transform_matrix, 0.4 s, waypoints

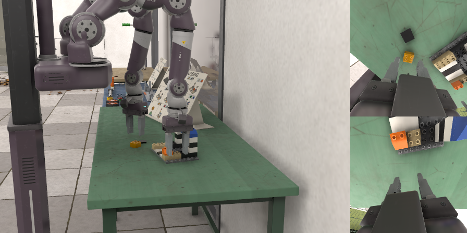R 337 -244 64, -1 0 -100, 100 2 -1, 48. L 267 65 65, 1 0 -100, 61 -79 1, 48. Base. Camera -102 -1500 480, 32 92 -22, 95 -33 0
right matrix: -0.024 1.000 -0.010 0.337 1.000 0.024 0.000 -0.244 0.001 -0.010 -1.000 0.064; gripper: 0.048
left matrix: 0.793 0.610 0.010 0.267 0.610 -0.793 0.000 0.065 0.008 0.006 -1.000 0.065; gripper: 0.048
base: 0.000 0.000 0.000

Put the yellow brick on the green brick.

right matrix: -0.024 1.000 -0.010 0.337 1.000 0.024 0.000 -0.244 0.000 -0.010 -1.000 0.064
left matrix: 0.819 0.574 0.007 0.264 0.574 -0.819 -0.001 0.061 0.005 0.005 -1.000 0.020
